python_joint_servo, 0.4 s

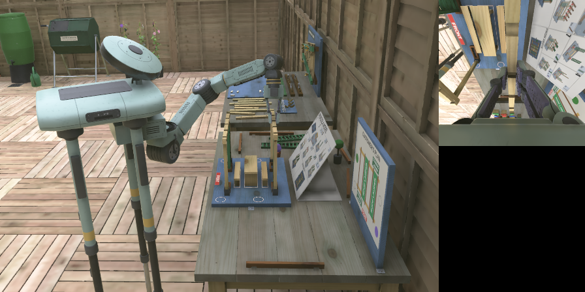R joints -40 117 70 78 50 106 -118, 701 -107 306, -12 -25 -96, 90 -43 0, 16. Torso joints 616. Base. Camera -154 -1719 962, 32 86 -39, 93 -36 -4
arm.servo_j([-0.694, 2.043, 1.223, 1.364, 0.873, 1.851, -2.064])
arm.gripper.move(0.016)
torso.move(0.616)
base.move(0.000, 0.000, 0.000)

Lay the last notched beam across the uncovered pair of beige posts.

arm.servo_j([-0.704, 2.034, 1.221, 1.369, 0.874, 1.845, -2.058])
arm.gripper.move(0.000)
